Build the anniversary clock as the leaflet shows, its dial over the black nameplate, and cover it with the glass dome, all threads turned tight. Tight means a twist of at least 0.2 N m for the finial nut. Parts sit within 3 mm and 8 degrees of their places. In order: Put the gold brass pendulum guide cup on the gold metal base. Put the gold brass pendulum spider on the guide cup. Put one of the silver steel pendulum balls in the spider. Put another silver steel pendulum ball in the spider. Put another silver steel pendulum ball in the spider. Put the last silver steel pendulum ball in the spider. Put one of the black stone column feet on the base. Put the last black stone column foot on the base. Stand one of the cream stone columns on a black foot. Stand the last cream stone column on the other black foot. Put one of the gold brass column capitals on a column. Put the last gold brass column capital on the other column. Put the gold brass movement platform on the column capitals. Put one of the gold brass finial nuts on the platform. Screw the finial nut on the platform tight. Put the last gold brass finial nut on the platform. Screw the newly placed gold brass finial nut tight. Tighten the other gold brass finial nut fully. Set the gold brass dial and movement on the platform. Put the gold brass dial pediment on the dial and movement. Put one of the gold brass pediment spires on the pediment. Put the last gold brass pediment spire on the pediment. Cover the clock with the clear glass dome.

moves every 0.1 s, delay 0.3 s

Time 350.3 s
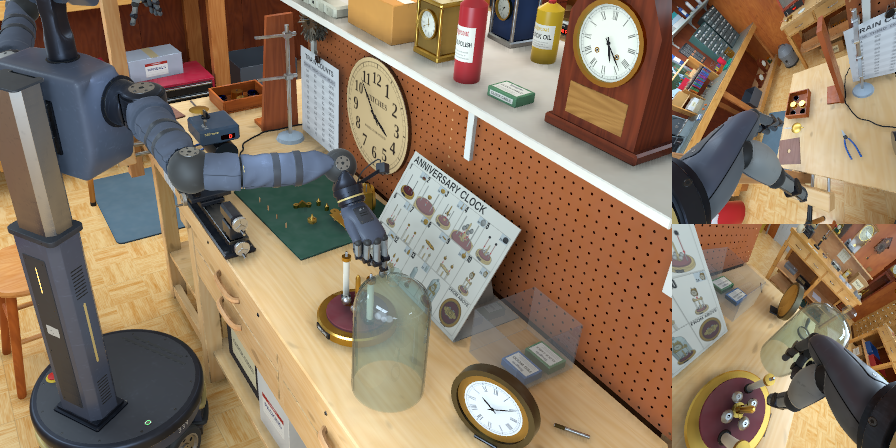C533 R520732565501600499553498415052t515506626i518591627m504556608r490540566l478539559e425681574 L355668798500600500452500412096t515512623i521394624m504394625r487393622l472396602e270656778

hold
hold
hold
R499494500t500504501i500496501m500496499
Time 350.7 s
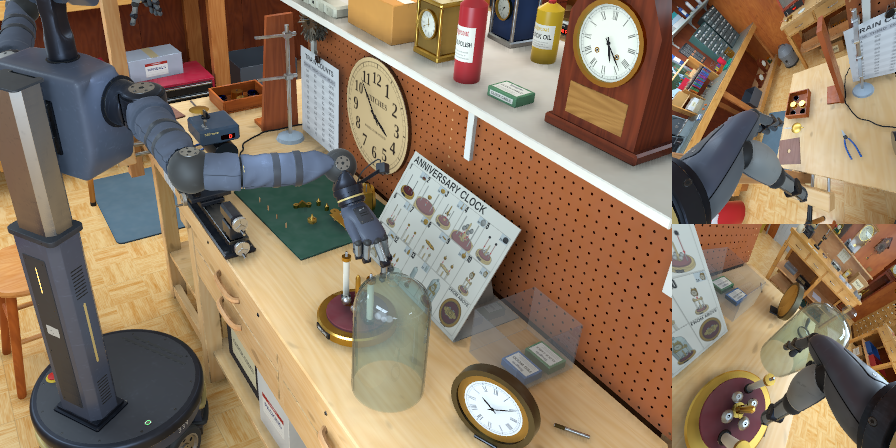C533 R520732565501600499553498415096t515488623i524606624m506605626r490540566l478539559e425681574 L355668798500600500452500412096t515512623i521394624m504394625r487393622l472396602e270656778

R499488500t500509503i500498501m500498500
R499486502500499500500t500514503i500496501m500496500r500501498l501500498
R499488506500497500500t500510500i500492500m500494500r500500501l501500500
R499494511500495500500t500509499i500487500m500488500r500500501
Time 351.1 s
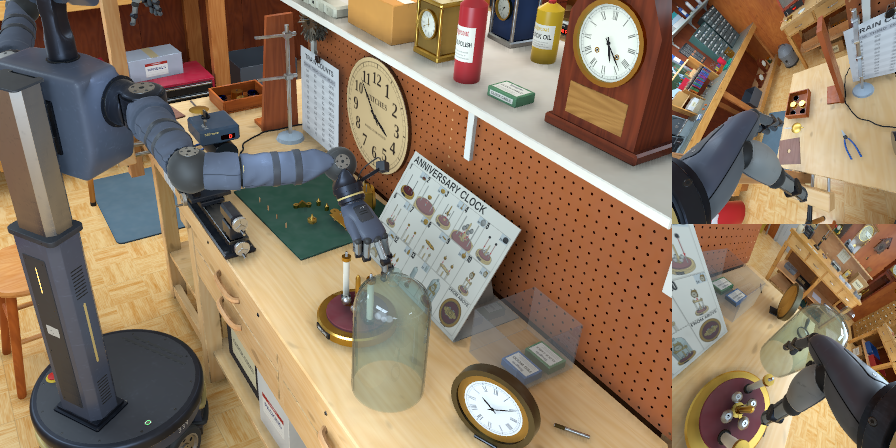C533 R520730565501600499553498415096t515491624i524603625m506604625r490540566l478539559e425680574 L355668798500600500452500412096t515512623i521394624m504394625r487393622l472396602e270656778

R498501517500493500500t500506499i500489500m500488500l500500501
R497506528500489500500t500509500i500489500m500488500
R496508538500485500500t500505500i500495500m500490500e496505498
R494509543500483500500t500504500i500496500m501495500e496505498
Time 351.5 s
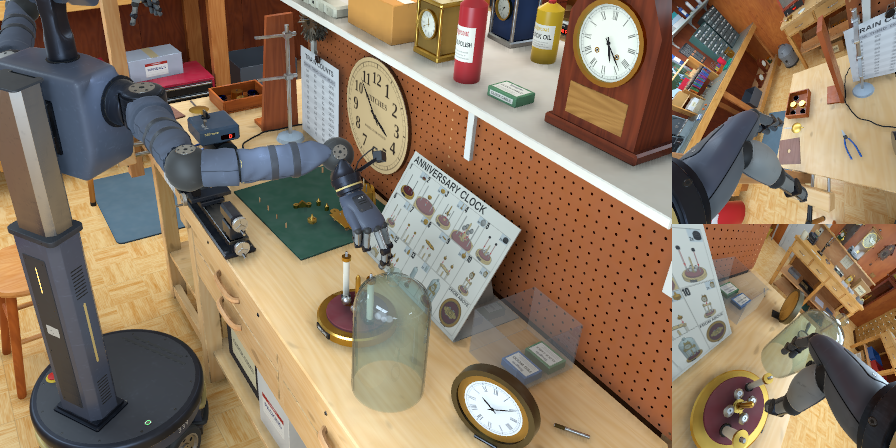C533 R519726568502600499558498418076t515503624i524592625m506595625r490540566l479539559e424679573 L355668798500600500452500412096t515512623i521394624m504394625r487393622l472396602e270656778

R494511545500483500500t501500500i500500499m501500500e497505499
R494511546500482500500t500506500i500496500m500498500r500500499l500500499
R495511546501482500500t500501500i500498500m500498500r500501500l500501500
R495511545501482501500t500504500i500497501m500496500r500500499l500500499
